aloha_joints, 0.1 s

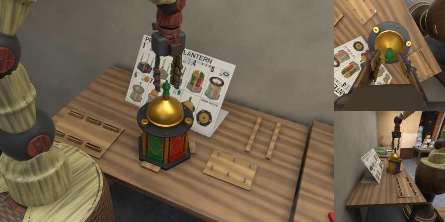R joints 9 -5 29 104 0 52 106, 491 -72 306, 0 0 -100, -91 42 0, 50. Torso joints 241. Base. Camera -234 -559 929, 64 42 -65, 58 -81 4
[0.159, -0.091, 0.502, 1.810, 0.005, 0.913, 1.844, 0.38, 0.241, 0.000, 0.000, 0.000]

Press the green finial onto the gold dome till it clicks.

[0.159, -0.115, 0.463, 1.793, 0.005, 0.993, 1.845, 0.38, 0.241, 0.000, 0.000, 0.000]
